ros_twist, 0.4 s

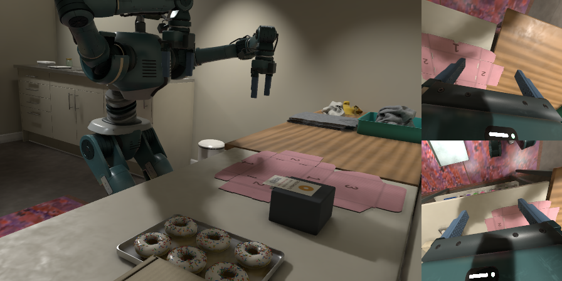R 365 -202 1093, 0 0 -100, 0 100 0, 110. L 516 112 1023, 0 0 -100, 0 100 0, 110. Base. Camera 1013 -1091 1157, -49 84 -24, 86 51 5

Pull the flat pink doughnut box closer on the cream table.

right_twist: {linear: {x: 0.000, y: 0.000, z: 0.000}, angular: {x: 0.00, y: 0.00, z: 0.00}}
right_gripper: {position: 0.110}
left_twist: {linear: {x: 0.000, y: 0.000, z: 0.001}, angular: {x: 0.00, y: 0.00, z: 0.00}}
left_gripper: {position: 0.110}
cmd_vel: {linear: {x: 0.043, y: -0.038}, angular: {z: 0.033}}
